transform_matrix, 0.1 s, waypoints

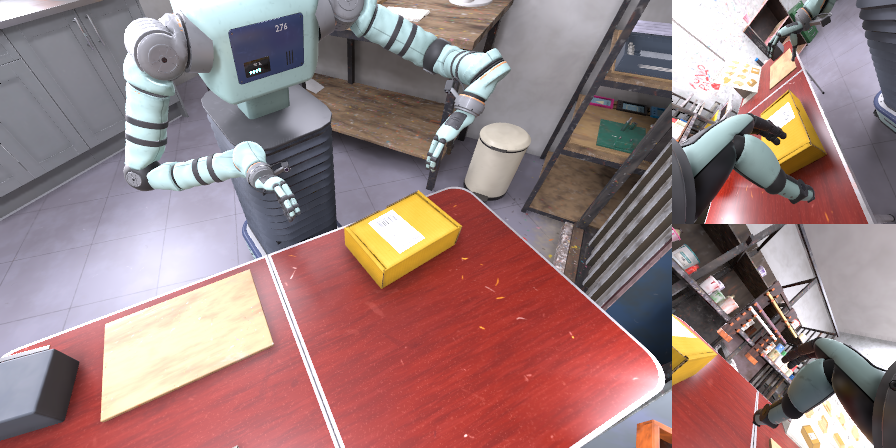R 441 -149 134, 79 0 -61, 61 -3 79, 70, tips 13 -2 104, 17 80 106, 4 81 106. L 509 230 155, 0 0 -100, -21 98 0, 70, tips 13 2 105, 18 -81 106, 3 -81 105. Base. Camera 905 -314 636, -57 34 -75, 55 83 -5
right matrix: 0.022 0.613 0.790 0.441 0.999 -0.033 -0.002 -0.149 0.025 0.789 -0.614 0.134; gripper: 0.070; thumb: 0.013 -0.002 0.104; index: 0.017 0.080 0.106; middle: 0.004 0.081 0.106
left matrix: -0.977 -0.212 -0.002 0.509 -0.212 0.977 -0.003 0.230 0.003 -0.003 -1.000 0.155; gripper: 0.070; thumb: 0.013 0.002 0.105; index: 0.018 -0.081 0.106; middle: 0.003 -0.081 0.105
base: 0.000 0.000 0.000

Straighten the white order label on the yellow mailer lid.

done
